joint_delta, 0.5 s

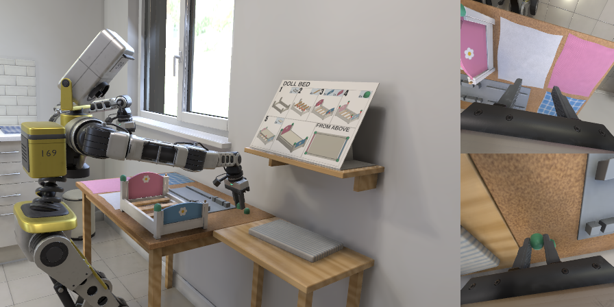R joints 78 19 -88 47 -105 68 -150, 647 -182 56, 26 0 -97, 0 100 0, 24. L joints 109 79 -92 124 -81 99 -133, 348 320 242, 9 0 -100, -1 100 0, 60. Torso joints 366. Base. Camera -316 -1362 547, 60 78 -18, 80 -60 6

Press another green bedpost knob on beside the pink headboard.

R535518493645485558623476 B500500500
